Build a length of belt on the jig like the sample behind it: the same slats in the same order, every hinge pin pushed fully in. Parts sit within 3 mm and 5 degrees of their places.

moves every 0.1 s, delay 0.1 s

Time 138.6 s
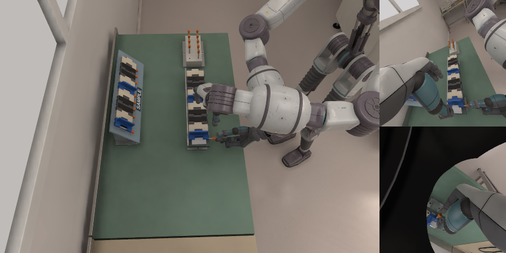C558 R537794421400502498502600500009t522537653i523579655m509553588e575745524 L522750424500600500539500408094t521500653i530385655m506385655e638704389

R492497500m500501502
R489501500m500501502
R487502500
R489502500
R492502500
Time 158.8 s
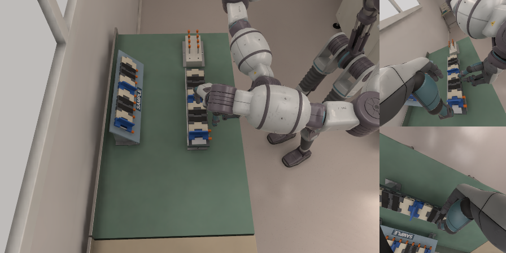C558 R532782452405530509529595485009t521537653i523579655m509554593e553721550 L522750424500600500539500408094t521500653i530385655m506385655e638704389

R486489546492509484500
R485493547492509484500
R485496548493509484500
R485497548493509484500
R484498548492509484500
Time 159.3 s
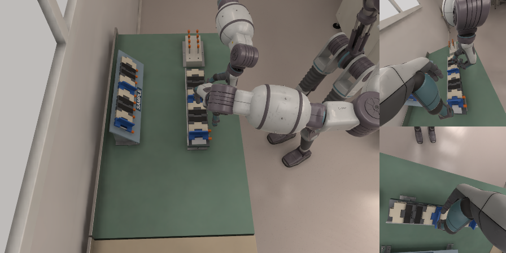C558 R525779476420557517550580467009t521537653i523579655m509554593e548721579 L522750424500600500539500408094t521500653i530385655m506385655e639705389

R485498549492509484500e505499557
R484498549492509484500e507497555
R484497549492508484500
R484499549492508484500
R484499549492509484500
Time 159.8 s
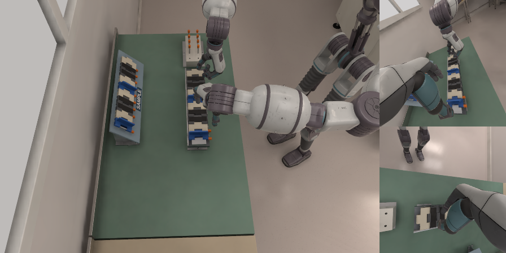C558 R518778501442580517564557448009t521537653i523579655m509554593e551721608 L522750424500600500539500408094t521500653i530385655m506385655e639704389

R484499549493509484500
R484499549493509485500
R484499549492508485500
R484499549492508484500e515496535
R485500549492508484500e514496530
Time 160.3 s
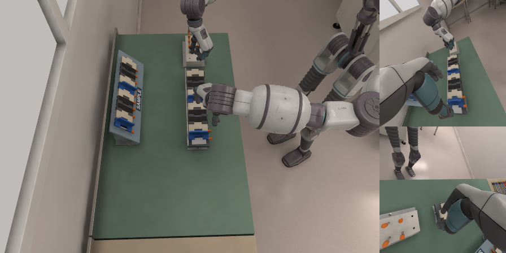C558 R511778526469594511567530432009t521537653i523579655m509554593e558721630 L522750424500600500539500408094t521500653i530385655m506385655e639704389

R485501548493508485500e514498526
R486503545493508485500e513501521
R487506538494507488500e510502515
R490509530496505490500
R494507519498503494500
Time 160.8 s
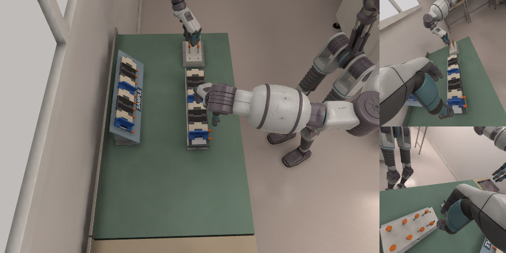C558 R505780548495600501562504421009t521537653i523579655m509554593e565721643 L522750424500600500539500408094t521500653i530385655m506385655e639704389

R497506509499502497500
R499503503500501499500
hold
hold
hold
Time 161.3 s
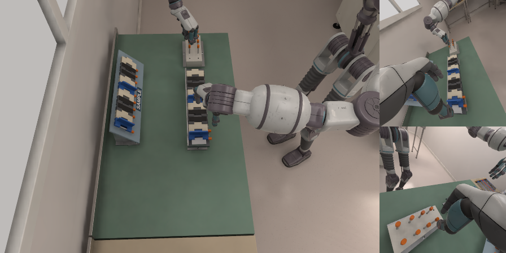C558 R504782552500600500560500420009t521537653i523579655m509554593e566722644 L522750424500600500539500408094t521500653i530385655m506385655e638704389

hold
Re499495501
Re497488502
Re496483502
Re496481502
Re496481502
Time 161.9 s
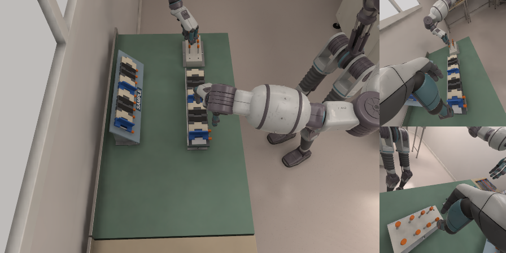C558 R504782552500600500560500420009t521537653i523579655m509554593e565718645 L522750424500600500539500408094t521500653i530385655m506385655e638704389

Re496482501
Re496483500
Re497482500
hold
Re499493500
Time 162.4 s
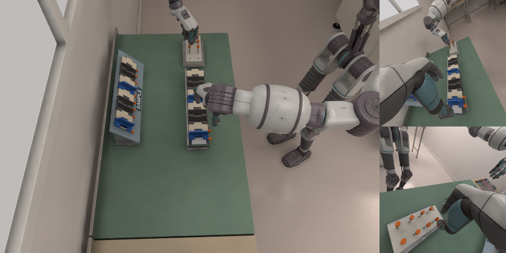C558 R504782552500600500560500420009t521537653i523579655m509554593e563708645 L522750424500600500539500408094t521500653i530385655m506385655e638704389

hold
hold
hold
hold
R500503500
R500507499
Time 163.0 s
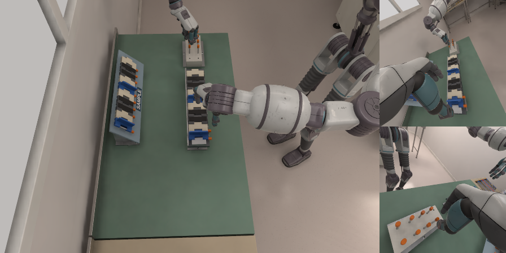C558 R504782552500600500560500420009t521537653i523579655m509554593e563706645 L522750424500600500539500408094t521500653i530385655m506385655e638704389

R501513499
R501517499
R501517499500499500500
R500515499t500501500i500497500
R500511499t500504500i501494500
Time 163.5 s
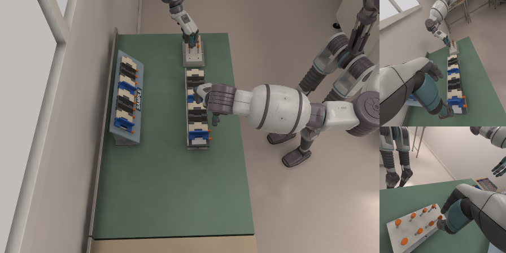C558 R504789552500600500560500420009t521537653i523579655m509554593e563709644 L522750424500600500539500408094t521500653i530385655m506385655e638704389

R500506500i501493500
R500502500t500504500i501493500
Rt500504500i501494500
Rt500504500i501493500
Rt500502499i501495498
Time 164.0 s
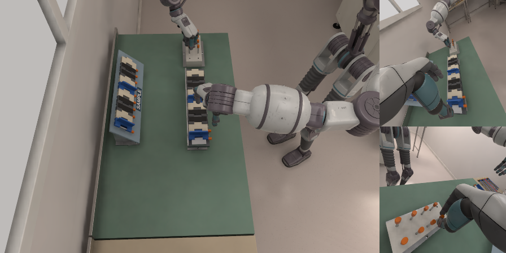C558 R504792551500600500560500420001t522541653i524571656m509554593e563711643 L522750424500600500539500408094t521500653i530385655m506385655e638704389

Rt501508497i502490496m500500497
Rt501514495i502486493m500499496
Rt502515495i502485494
Rm500500496
R500499500m500500496
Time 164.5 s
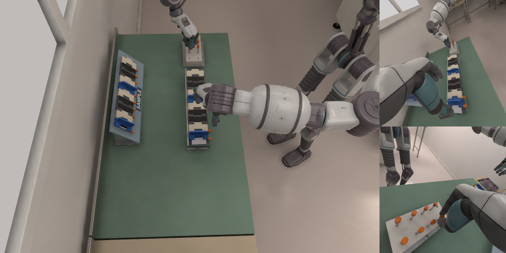C558 R504792551500600500560500420000t521543652i524569655m509553589e563711643 L522750424500600500539500408094t521500653i530385655m506385655e638704389

R500496500m500500496
R500490500m500500496
R500481500e499490502
R500472499t503513496m500500496e499487503
R501465496501499500500e499485502
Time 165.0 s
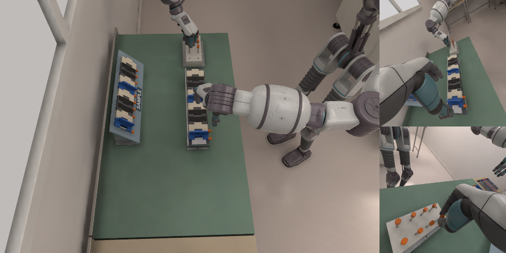C558 R504789552500600500560500420000t521543652i524569655m509554584e563709644 L522750424500600500539500408094t521500653i530385655m506385655e638704389

R505465492503498501500
R509469481505496504500m500501498
R515476470508494507500
R520485460510491509500e486488479
R524492454511490511500m500502499e483488472
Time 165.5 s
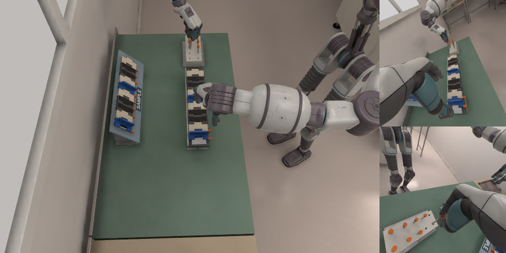C558 R508772545494600507564509424000t521543652i524569655m509554579e561702642 L522750424500600500539500408094t521500653i530385655m506385655e638704389

R525497451512490512500e481490466
R526499451511490513500e481491461
R526501451511489513500e481491456
R526501451511489513500e482491452
R527501451511490513500e483492448
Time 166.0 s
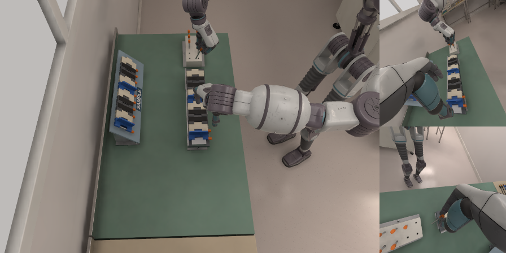C558 R518770524472594522571535439000t521543652i524569655m509556578e551697624 L522750424500600500539500408094t521500653i530385655m506385655e638704389

R527502452510490513500e485492445
R526501452509490514500e488491443
R527502453508489514500e491492441
R527501453507489515500e494492440
R527503453507490515500e496493438
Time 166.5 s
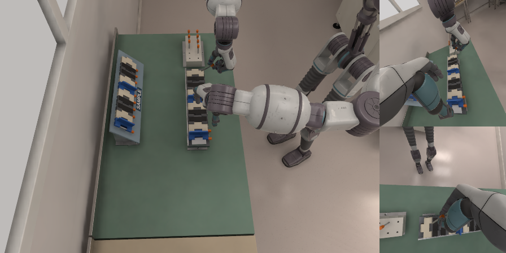C558 R532770496443577530567564463000t521543652i524569655m509556578e545692595 L522750424500600500539500408094t521500653i530385655m506385655e638704389

R526503453506490516500e500494436
R526503453506489516500e504494436
R526503454506489516500e508494436
R526506456506489516500e511497436
R524513459505490516500e514503439
